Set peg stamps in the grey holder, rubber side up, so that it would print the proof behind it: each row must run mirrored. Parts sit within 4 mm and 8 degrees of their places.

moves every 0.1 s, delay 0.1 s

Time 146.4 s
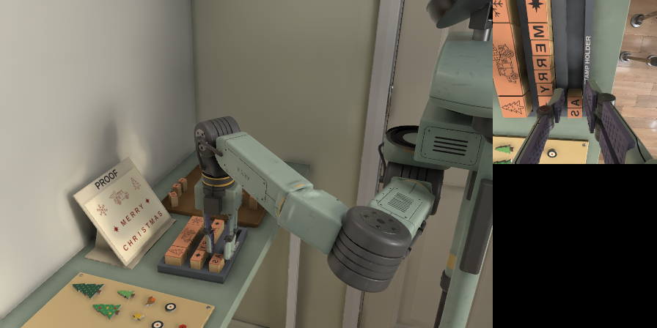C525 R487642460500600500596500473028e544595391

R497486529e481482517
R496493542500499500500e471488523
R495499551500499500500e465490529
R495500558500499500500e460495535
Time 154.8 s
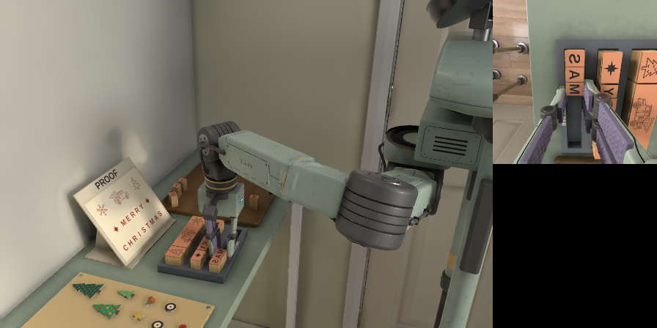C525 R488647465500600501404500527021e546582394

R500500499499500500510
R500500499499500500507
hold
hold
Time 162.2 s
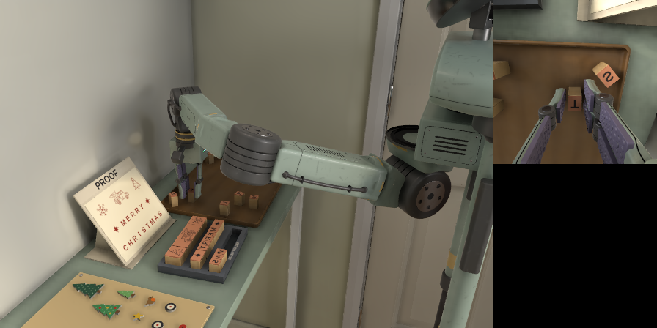C525 R465648530500600500404500528024e503585448

R500497500
R500493500
R500488500500501500500
R500485500500504500500
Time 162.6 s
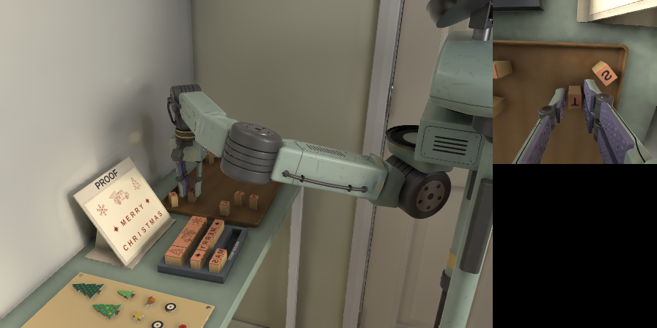C525 R465645530500600500404500528024e503585448

R501487500500511500500
R502493500500520500500
R503497500500531500500
R503499501500542500500
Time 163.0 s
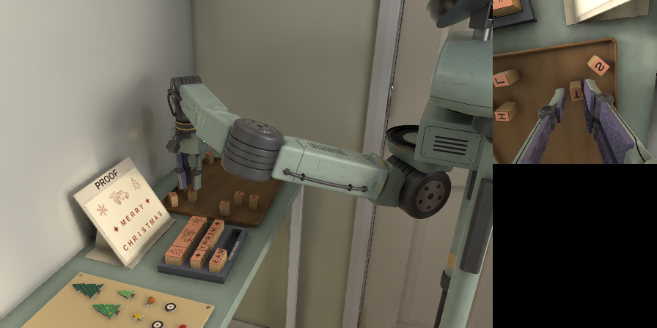C525 R465641529500600500410500544024e503583448

R504500501500549500500
R504500501500551500500e496514499
R504500501500551500500e497513498
R504501501500548500500
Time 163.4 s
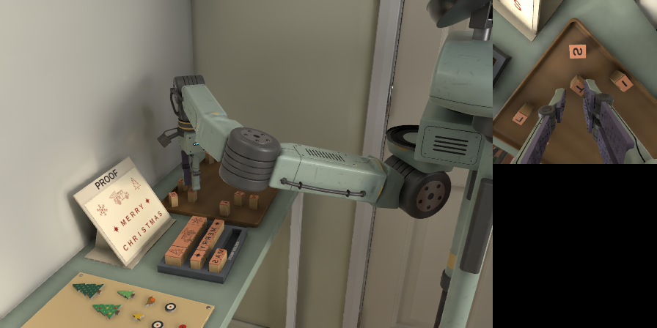C525 R467641530500600500468500595024e502587447

R504501500500542500504
R503500500500531500500
R501500500500519500500
R500501501500509500500
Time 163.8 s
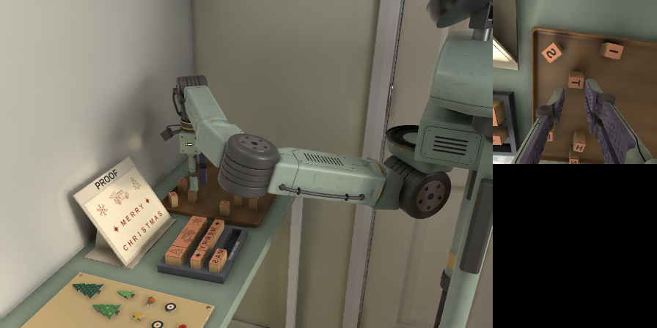C525 R468641530500600500523500597028e502590447

R500501500500503500500
hold
R500500500
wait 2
R500505500
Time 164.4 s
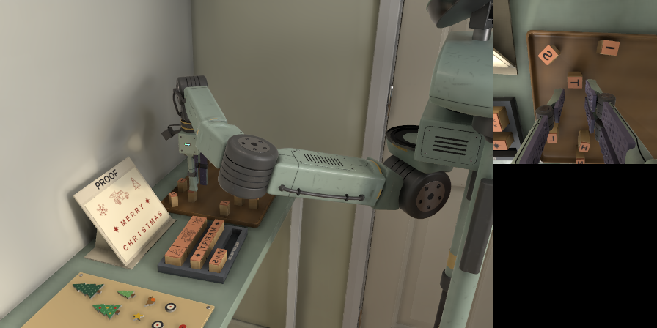C525 R468641530500600500528500596028e501591447

R500510500
R500514500
R500513500
R501509500
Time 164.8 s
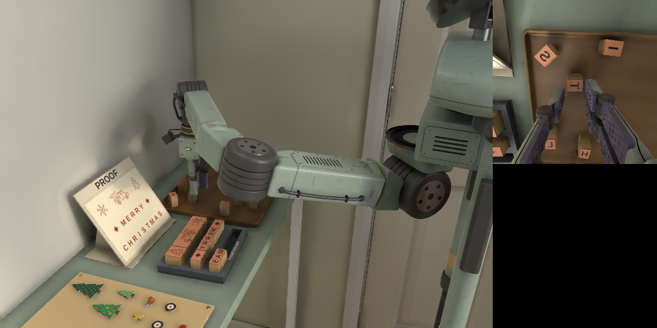C525 R468645530500600500528500596028e501593446

R501504500500500500472
R500502500
hold
hold
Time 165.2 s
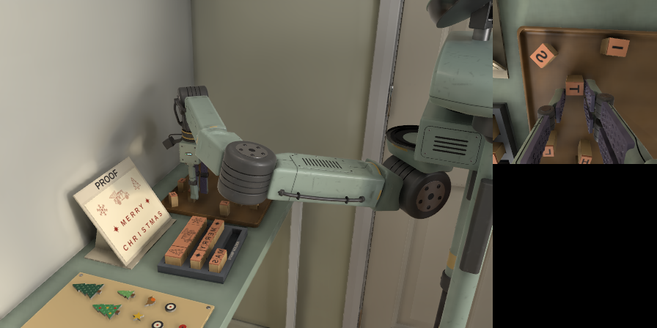C525 R468647530500600500528500596022e501594446

hold
hold
R500499500
R500495500
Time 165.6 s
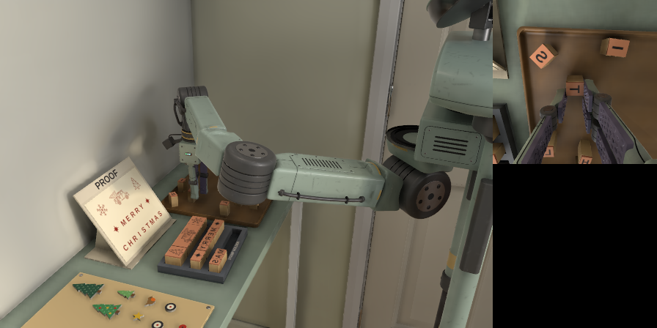C525 R468647530500600500528500596021e501594446

R500489500
R500481500
R500476500
R501474498500498500500
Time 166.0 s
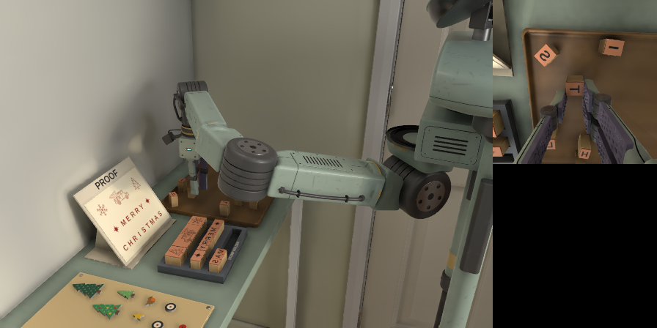C525 R468644530500600500528500596021e501592446

R503477494500495500500
R506484484501488500500
R510492473502480499500
R514497461503471500500
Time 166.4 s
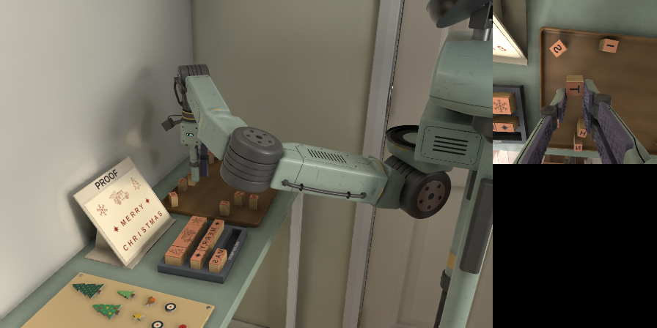C525 R470633527500600501519499598021e504586444

R518499451504463500500e526499445
R521500443505457500500
R522500440505455501500
R523500440504455502500
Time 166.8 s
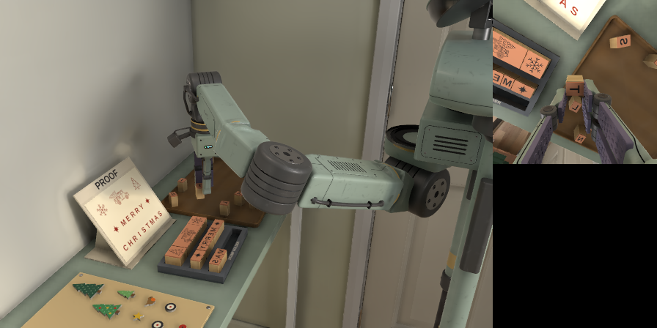C525 R477632506497600507465493594021e515585420

R523500439504454502500
R520500446503459502500
R516501454501466502500
R512505466500475502500
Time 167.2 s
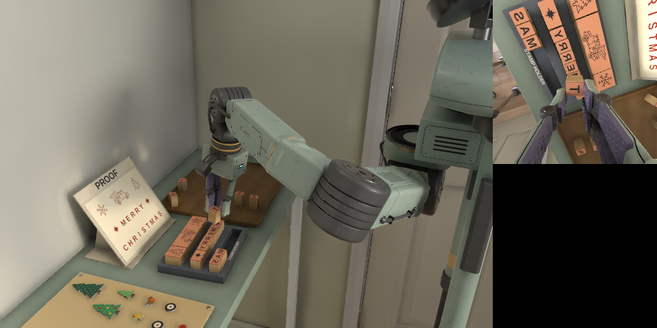C525 R487632481487599508416485552021e540582398

R508510476500482501500e523503487
R504516488500491500500
R501520496500497500500
R500518500
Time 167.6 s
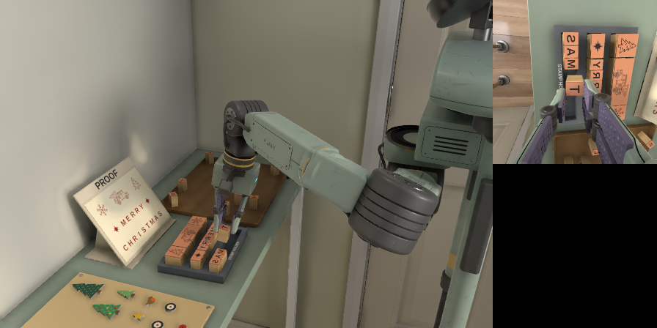C525 R491637470484599505405483526021e551582392

R500512500
R500506500
hold
hold
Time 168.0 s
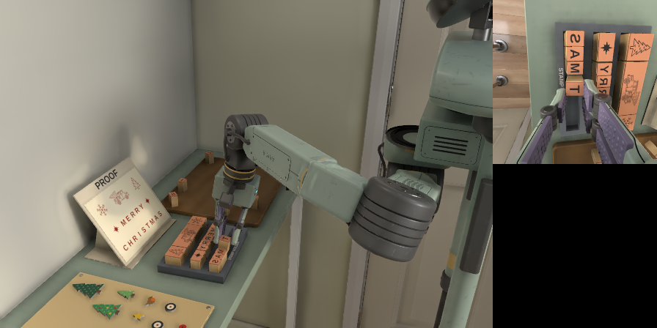C525 R491642470483599504405483526021e550584391

hold
R500503501
R501505501
R502505500
R503503499
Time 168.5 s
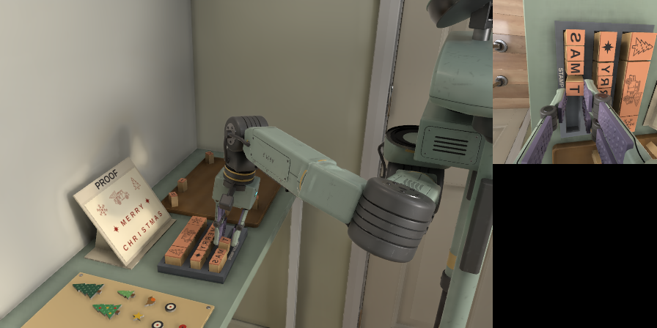C525 R491644470484599504405483526021e550585391

R501503500499500497500
R498505500498500493500
R496507498498500490500
R496507497498500490500
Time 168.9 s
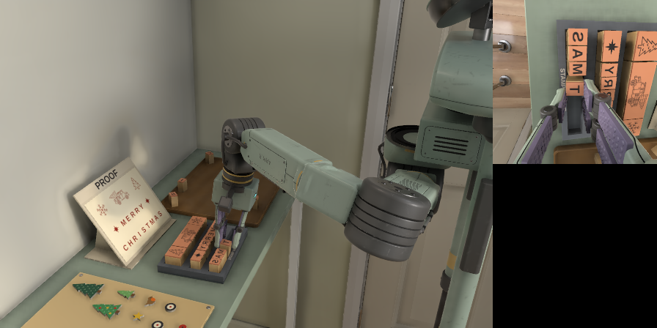C525 R491645470488599503404488526021e548584392

R497504498498500493500
R498501500498500496500
R499501500
hold
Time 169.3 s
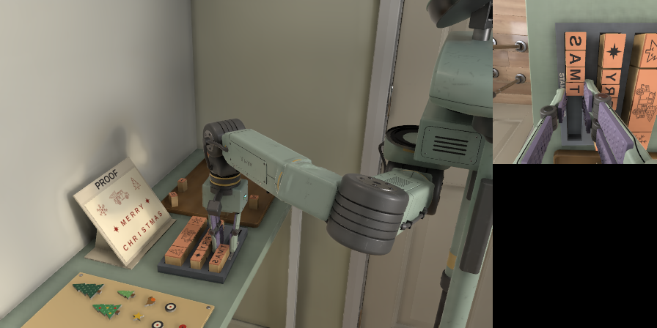C525 R490647469500600500404500526021e542584395

hold
R500501500500500500510
R500501500500500500507
hold
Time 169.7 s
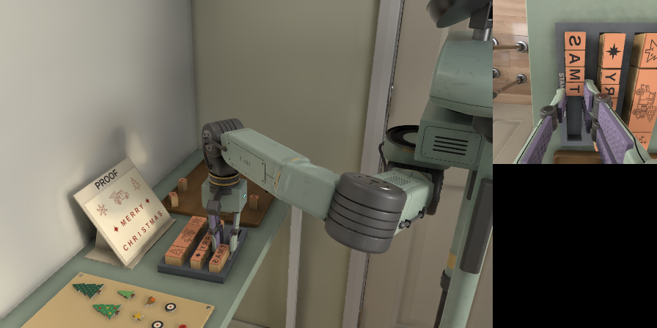C525 R490647469500600500404500527021e542584395

hold
R500497500
R500493500
R499487500
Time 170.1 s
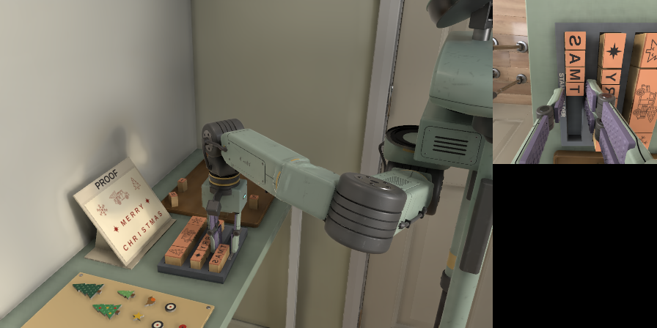C525 R490647469500600500404500527028e542584395

R499482500
R497480504500502500500
R494481511500505499500
R488485521500509500500
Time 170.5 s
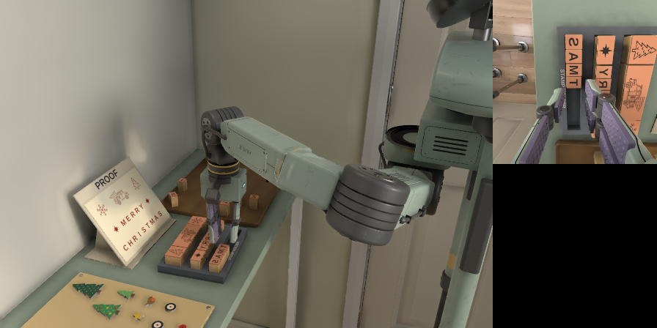C525 R489640470500600500404500528028e542581397

R483492530500513500500
R478497539500516500500
R473500546500519500500
R471500550500521500500e457508541
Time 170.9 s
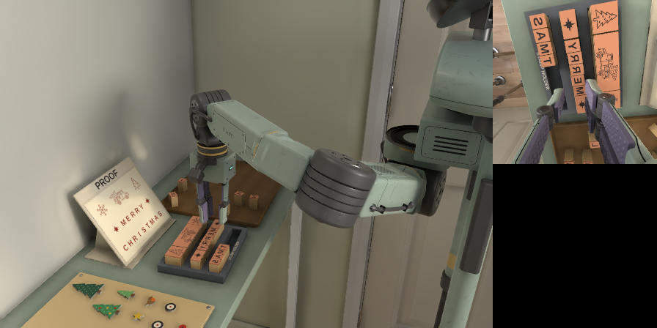C525 R482635482500600500410500544028e531579406

R471500551500522501500
R470500552501522501500
R470500552501522501500
R471501548500521501500
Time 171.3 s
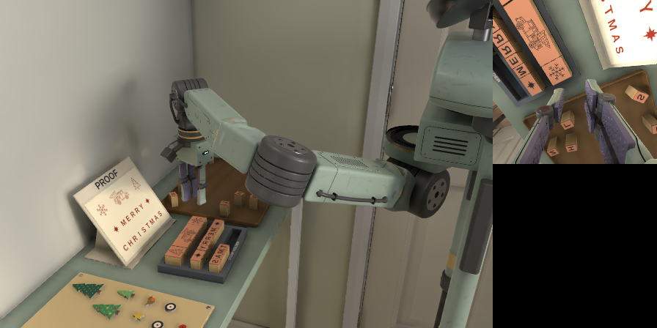C525 R469635504501600500430501571028e513582426

R475502541500518501500
R481505533501514501500
R487510522501509501500
R491511513500506501500
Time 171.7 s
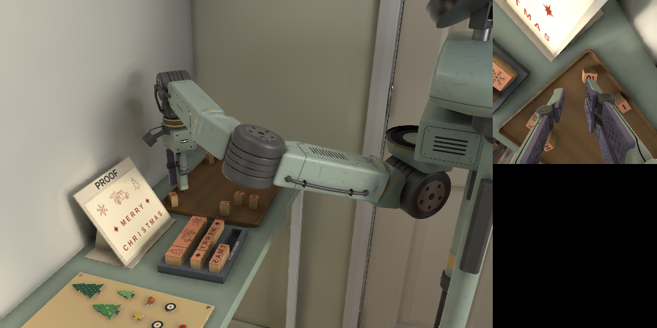C525 R459636523501600500451501587028e503585445

R495511506500503501500
R499508501
hold
R500500500
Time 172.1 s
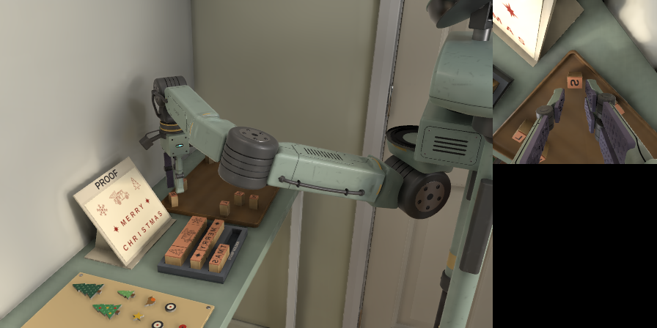C525 R456641527501600500456501590028e502588449

hold
hold
R500505500
R500510501
R500514500
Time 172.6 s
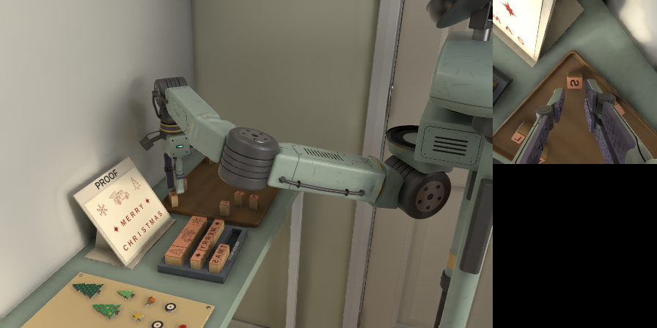C525 R456642527500600500456500590028e502588449

R500514500
R500510500
R500505500500501500472
hold
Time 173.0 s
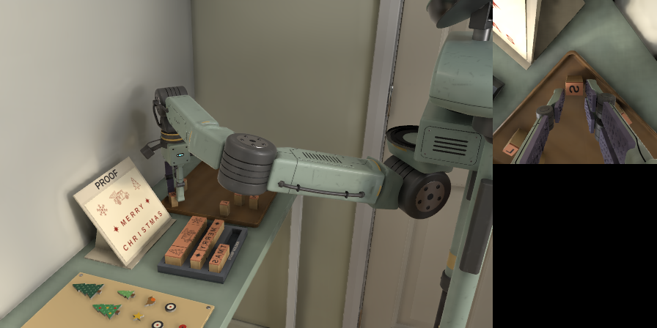C525 R456647527500600500456500590028e501591448

hold
hold
hold
hold
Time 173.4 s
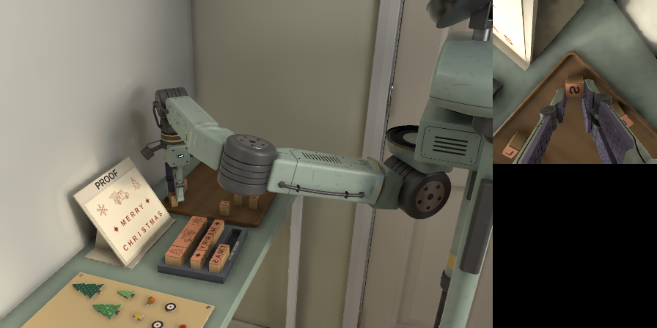C525 R456648527500600500457500590021e501591448

R500499500
R500494500
R500489500
R500482500
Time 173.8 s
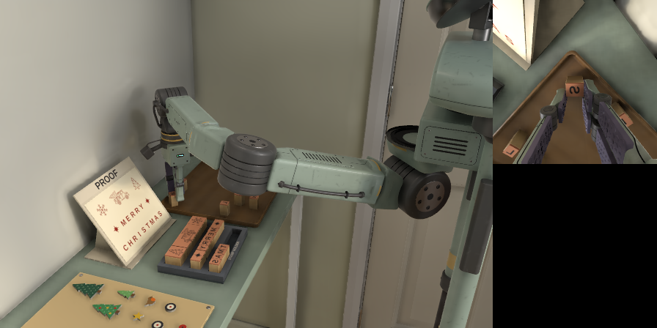C525 R456647527500600500457500590021e501590448

R500476500
R502474498500499500500
R504477495501497500500
R509485486501493501500
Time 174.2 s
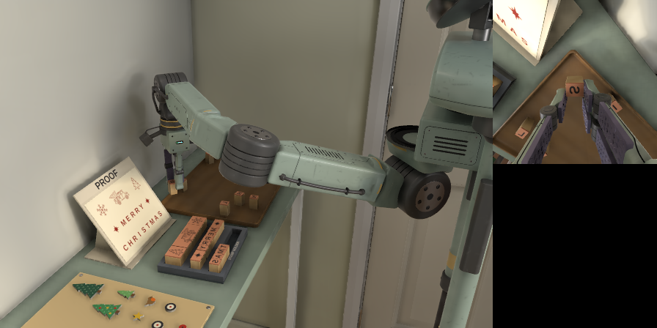C525 R456637526500600500457500590021e502586449

R515491477502489501500
R523496467503484501500e517497456
R529499457503480502500e525498445
R534501451503477502500
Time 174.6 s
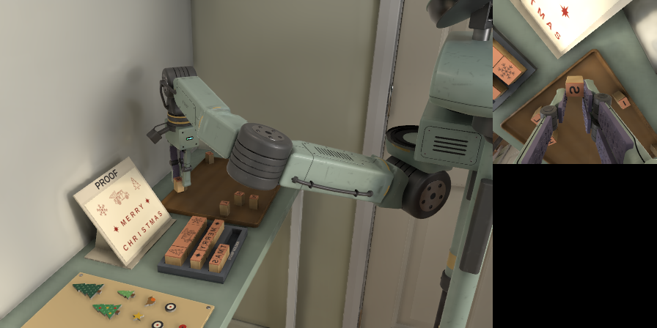C525 R461632519498600502446497584021e508582436

R536501448503475502500
R537500445503475503500
R536499448503476503500
R533500453502477503500
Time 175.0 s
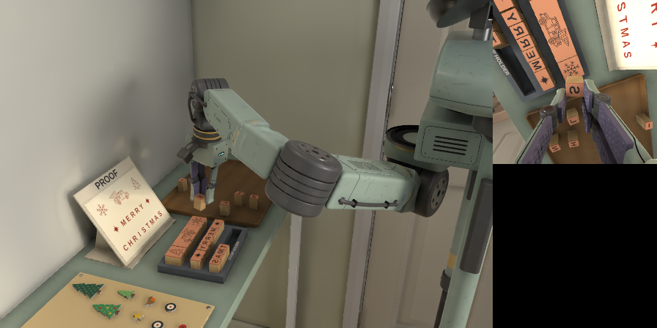C525 R478632494490599506418488556021e525580411

R527501461501481502500
R520506470501486501500e534504477
R512511481501491501500e521508485
R506516490e510508491
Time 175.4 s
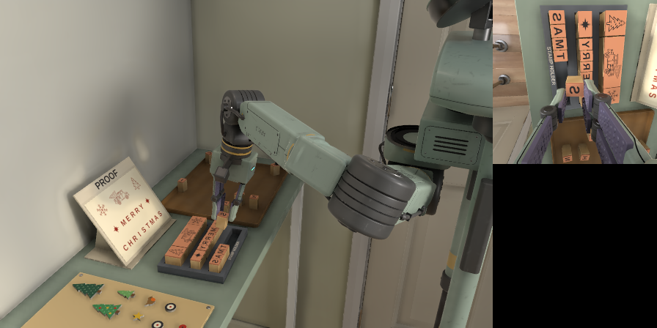C525 R490633477484599505406483530021e545579396

R502519496500498500500
R501518499
R500513500
R500507500
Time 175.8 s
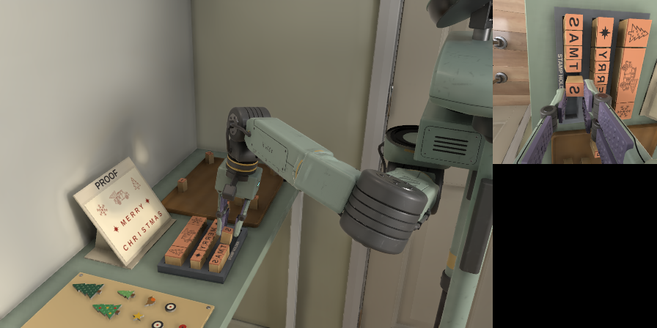C525 R492640474483598505405483525021e548583393

hold
hold
hold
R500502499499501500500
R500504499499502500500
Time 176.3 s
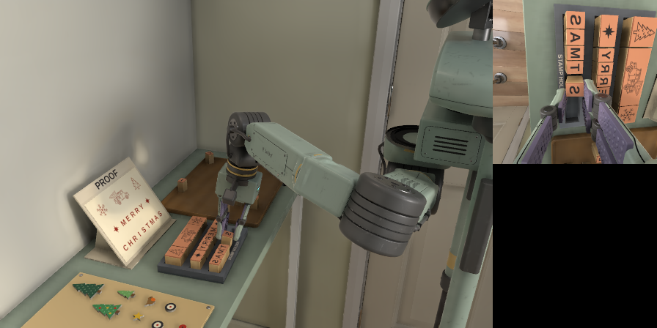C525 R492643474483598505405483525021e547583393

R502504499
R503503499
R501503499499500496500
R498505499498500492500
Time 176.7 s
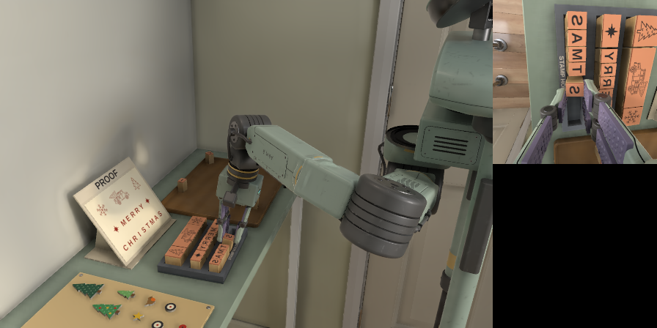C525 R493644474483598504405483527021e548584393

R496507498498500490500
R496507497498500491500
R497504498498500493500
R498502500498500496500
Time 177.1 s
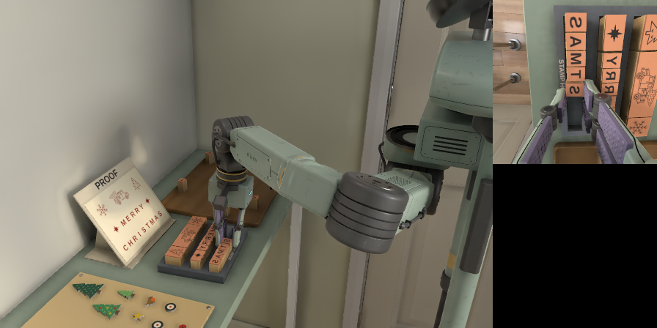C525 R491647473496600502404496528021e542584396

hold
R500500499
hold
hold
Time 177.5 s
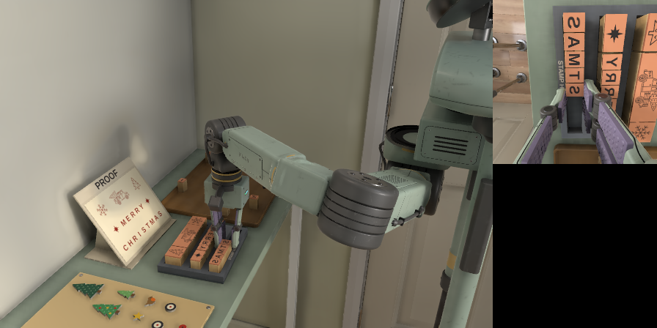C525 R491647473500600500404500528021e540584397

R500500500500500500510
R500500500500500500507
hold
hold
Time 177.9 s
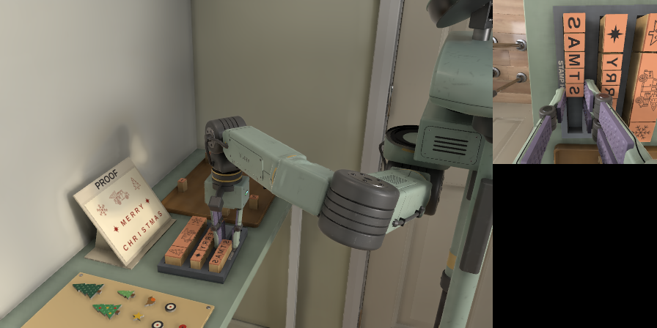C525 R491647473500600500404500528026e540584397

R500499500
R500495500
R500489500
R499483501
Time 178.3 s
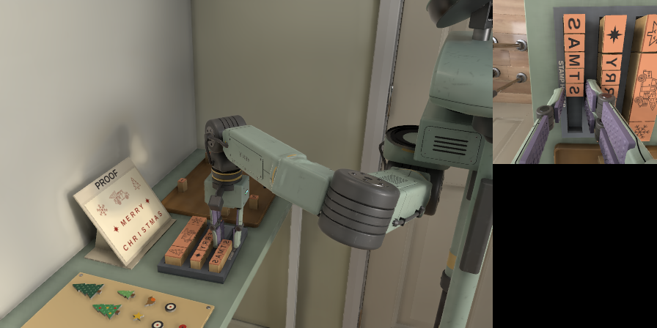C525 R491647473500600500404500528028e540583397

R498479504500502500500
R495480512500508499500
R490483522500515500500
R485491533500523500500
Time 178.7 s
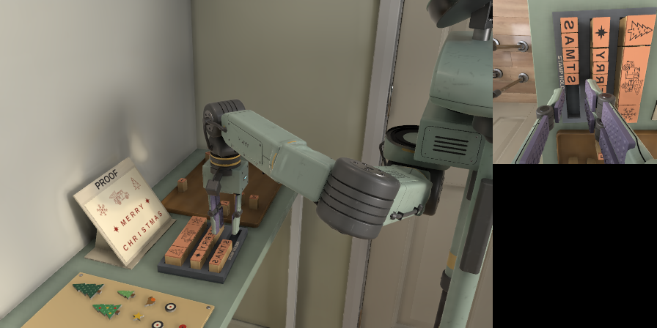C525 R490638475500600500406500533028e539580399

R481497543500530500500
R477500553500536500500e453511541
R475501558500539500500
R473501561500541501500
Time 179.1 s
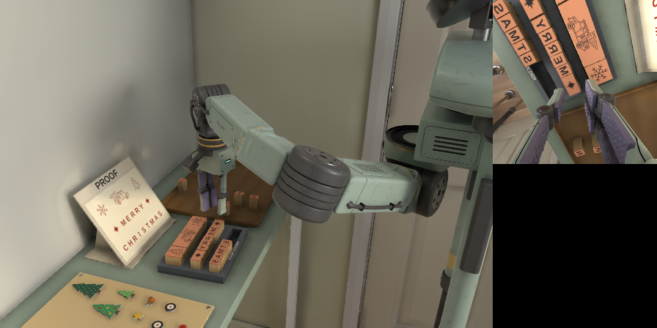C525 R482635493501600500428500569028e522582413

R473500561500541501500
R474500560501541501500
R474500560501541501500
R476501554501537501500
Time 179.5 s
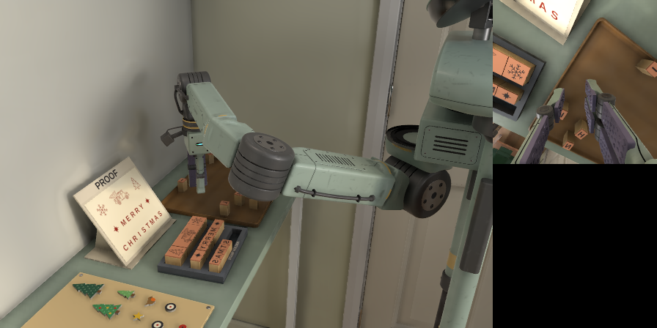C525 R470635520501600500482501598028e506586438

R480502546501532501500
R484506536501525501500
R488511524500517502500
R493512513501509501500
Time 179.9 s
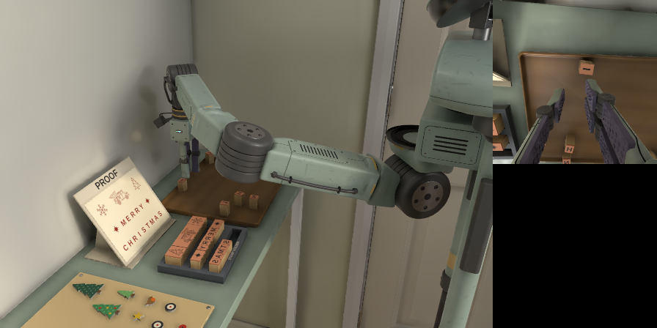C525 R462637540501600500530500595028e499589460

R497511505501504501500
R499507501
hold
hold
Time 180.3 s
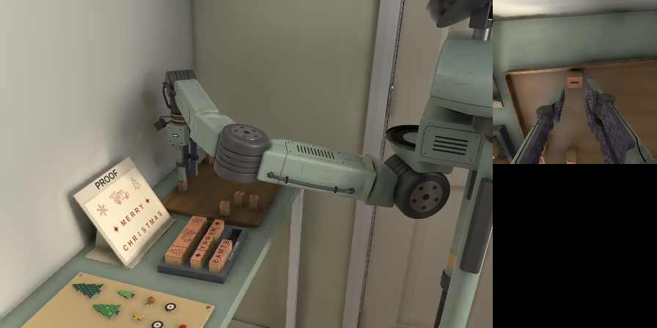C525 R460641544500600500539500592028e498592463

R500504499500499500500
R500509499
R500514500500499500500
R500514500
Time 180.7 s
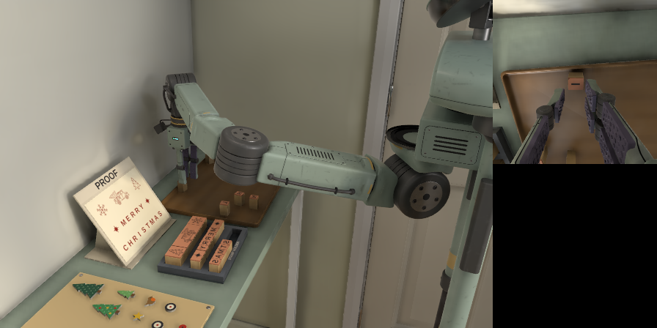C525 R460643544500600500538500592028e498593463

R500510500
R500505500500500500472
hold
hold
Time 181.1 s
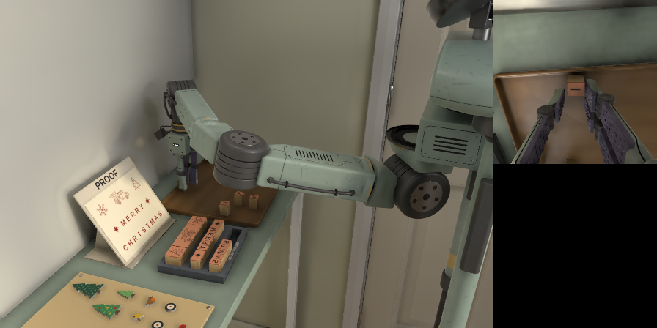C525 R460647544500600500538500593027e498595462

hold
hold
hold
R500499500
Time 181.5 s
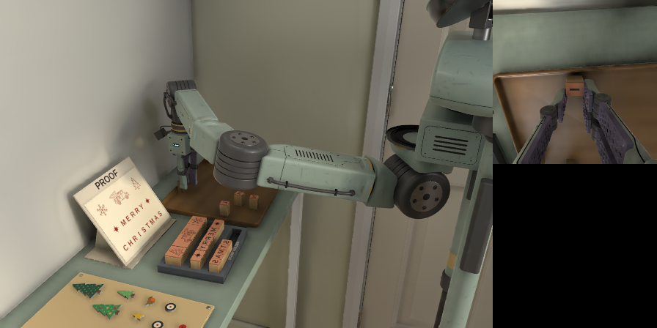C525 R460647544500600500538500593021e498595462

R500495500
R500489500
R500482500
R500477500
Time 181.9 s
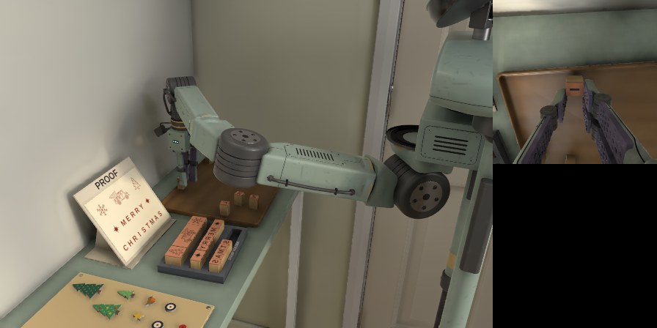C525 R460644544500600500538500593021e498594463

R501476498500499500500
R503477495500496500500
R507484487501490500500
R511490478502484499500
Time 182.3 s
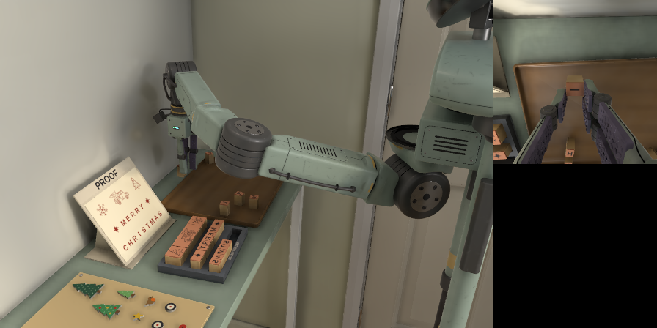C525 R461634542500600500533500594021e499589463

R517496467503476499500e507500459
R522499457503468499500
R526500449504462499500
R528499445504459500500
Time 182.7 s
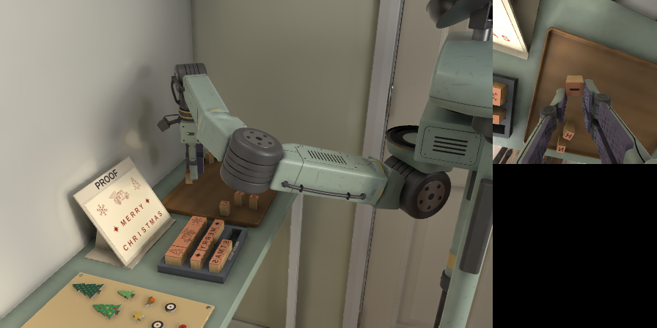C525 R469632526499600505493495600021e503587445

R529500444504459500500
R529500444504458500500
R528500444503458501500
R528500444502459502500e551490451
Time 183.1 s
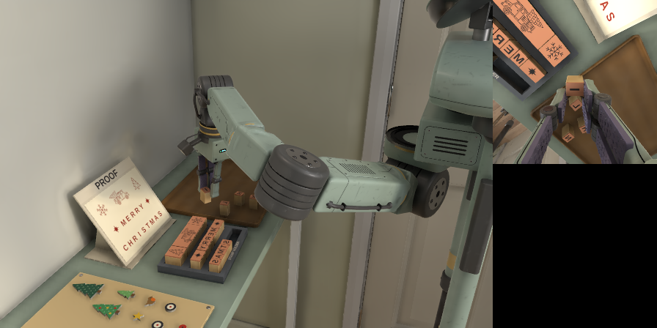C525 R481632502492599509436488576021e518584417

R525500450502464502500e548493461
R521502459501469502500e543494469
R515506471501478501500
R510511480500485500500
